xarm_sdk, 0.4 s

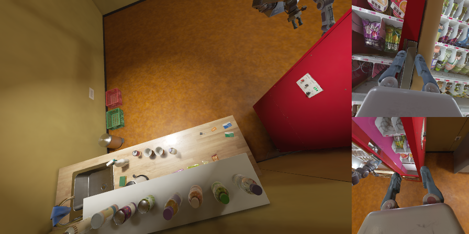R 456 -205 453, 80 22 -56, 26 -96 0, 42. L 662 189 155, 82 -3 -58, 5 100 3, 18. Base. Camera 1217 -1406 1308, -38 -6 -92, 30 94 -18
right.set_servo_cartesian([455.5, -204.6, 453.5, 180.0, -55.9, 15.3])
right.set_gripper_position(492)
left.set_servo_cartesian([662.0, 189.3, 155.1, 177.0, 54.7, 174.5])
left.set_gripper_position(216)
base.move(0.0, 0.0, 0.0)

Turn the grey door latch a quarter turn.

right.set_servo_cartesian([455.8, -204.4, 453.5, 180.0, -55.9, 15.2])
left.set_servo_cartesian([662.9, 194.3, 157.4, 169.9, 54.6, 168.8])
left.set_gripper_position(14)
base.move(0.0, -0.2, 0.0)
